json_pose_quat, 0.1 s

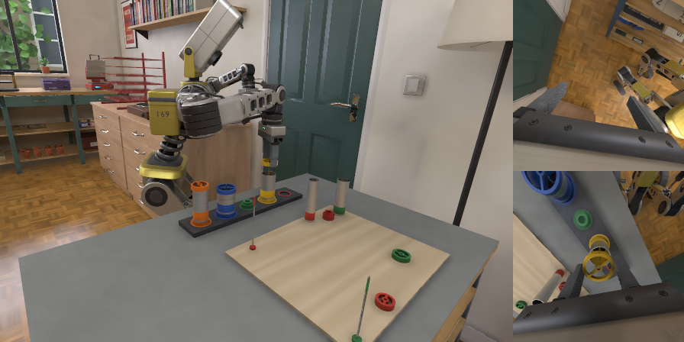R 301 -313 155, 0 0 -100, -24 97 0, 53. L 299 295 226, 11 -13 -98, -74 -68 0, 110. Base. Camera 145 -1204 427, 12 94 -32, 99 -11 4
{"right": {"position": [0.301, -0.313, 0.155], "rotation": [0.000, -0.123, 0.992, 0.000], "gripper": 0.053}, "left": {"position": [0.299, 0.295, 0.226], "rotation": [0.037, 0.912, -0.401, 0.078], "gripper": 0.110}, "base": [0.000, 0.000, 0.000]}

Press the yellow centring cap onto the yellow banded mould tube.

{"right": {"position": [0.301, -0.310, 0.150], "rotation": [0.000, -0.119, 0.993, -0.001], "gripper": 0.043}}
